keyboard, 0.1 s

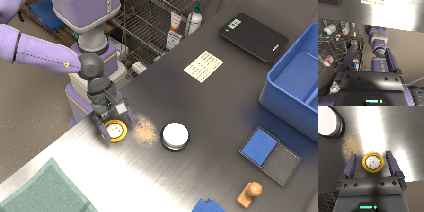R -55 639 357, 36 85 -38, -72 0 -69, 68. L 133 444 713, 0 100 0, -66 0 -75, 68. Camera 699, 6 83 56, 100 -8 0

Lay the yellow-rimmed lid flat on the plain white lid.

R> d1 f10
